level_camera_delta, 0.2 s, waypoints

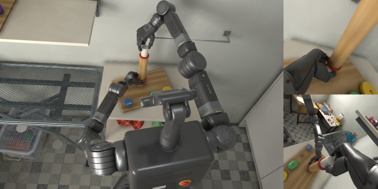R 68 905 916, 0 100 0, -89 0 -45, 18, tips 16 24 125, 15 70 126, 6 43 74, -10 40 66, -21 39 59. L 65 1169 913, 81 55 23, 28 0 -96, 16, tips 15 -25 124, 15 -69 126, 7 -45 63, -10 -43 56, -22 -42 51. Base. Camera 1217, 5 82 57, 100 -6 0

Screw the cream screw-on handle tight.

R499501500501505500483t503535486i506466485m500500497r500500497l500500497 L499500500500500500485t505461482i508542479m500500500r500500500l500500500 B500500500
